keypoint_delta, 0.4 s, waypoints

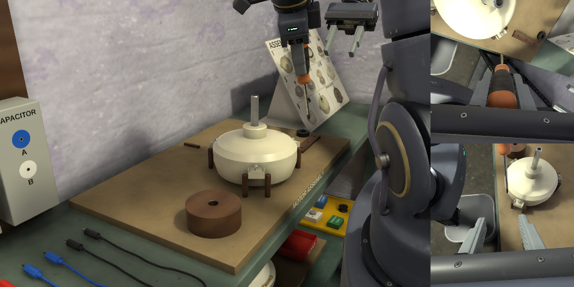R 284 134 908, -40 71 -58, -83 -1 56, 46. L 162 134 755, 24 90 37, 17 -41 90, 29. Base. Camera 405, -1 37 93, 100 3 0

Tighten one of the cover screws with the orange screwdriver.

R503495504501499501501499501 L457483471458536430479503478
